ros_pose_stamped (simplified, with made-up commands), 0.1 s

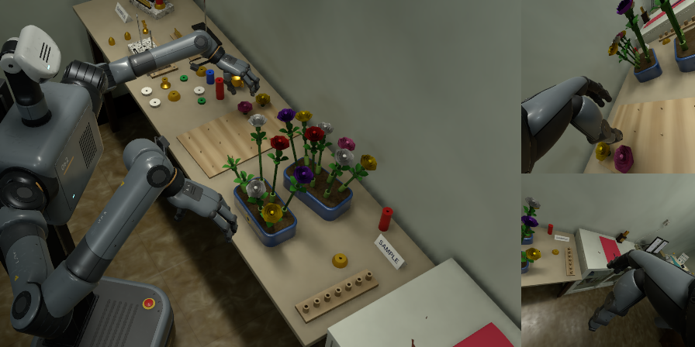R 500 -176 1260, 0 0 -100, 100 0 0, 96, tips 17 -13 122, 29 106 123, 6 107 125, -18 107 121. L 410 621 927, 31 -6 -95, -94 15 -31, 60, tips 17 -8 124, 27 -85 125, 6 -85 125, -13 -40 67. Base. Camera 758 -931 2333, -12 64 -76, 98 19 1
right_pose: {position: {x: 0.5001, y: -0.1757, z: 1.2600}, orientation: {x: -0.707, y: -0.707, z: 0.000, w: 0.000}}
right_gripper: {position: 0.0960}
right_thumb: {thumb_x: 0.0168, thumb_y: -0.0127, thumb_z: 0.1219}
right_index: {index_x: 0.0291, index_y: 0.1060, index_z: 0.1235}
right_middle: {middle_x: 0.0056, middle_y: 0.1070, middle_z: 0.1246}
right_ring: {ring_x: -0.0180, ring_y: 0.1068, ring_z: 0.1211}
left_pose: {position: {x: 0.4101, y: 0.6209, z: 0.9267}, orientation: {x: -0.639, y: 0.752, z: -0.126, w: 0.098}}
left_gripper: {position: 0.0601}
left_thumb: {thumb_x: 0.0172, thumb_y: -0.0083, thumb_z: 0.1239}
left_index: {index_x: 0.0270, index_y: -0.0847, index_z: 0.1248}
left_middle: {middle_x: 0.0056, middle_y: -0.0851, middle_z: 0.1246}
left_ring: {ring_x: -0.0131, ring_y: -0.0402, ring_z: 0.0665}
base: {forward: 0.0000, left: 0.0000, turn_left: 0.000}

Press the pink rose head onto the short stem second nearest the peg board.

right_pose: {position: {x: 0.5001, y: -0.1758, z: 1.2599}, orientation: {x: -0.707, y: -0.707, z: 0.000, w: 0.000}}
left_pose: {position: {x: 0.3937, y: 0.6530, z: 0.8896}, orientation: {x: -0.646, y: 0.746, z: -0.121, w: 0.105}}
left_gripper: {position: 0.0603}
left_thumb: {thumb_x: 0.0172, thumb_y: -0.0080, thumb_z: 0.1239}
left_index: {index_x: 0.0269, index_y: -0.0849, index_z: 0.1248}
left_middle: {middle_x: 0.0056, middle_y: -0.0854, middle_z: 0.1243}
left_ring: {ring_x: -0.0131, ring_y: -0.0402, ring_z: 0.0666}
